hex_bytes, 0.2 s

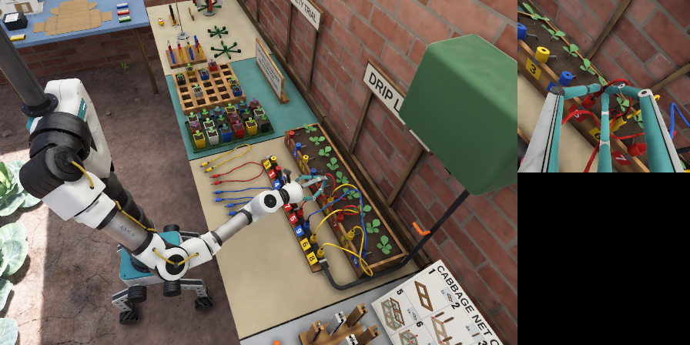R 243 1004 748, 79 27 55, 60 -16 -79, 7, tips 0 -14 199, 5 7 198, -5 6 198. Base. Camera 1156, -1 79 62, 100 1 0

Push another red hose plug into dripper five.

7E87F58037FA7CD77DFFF800800800800800800800800800800800800
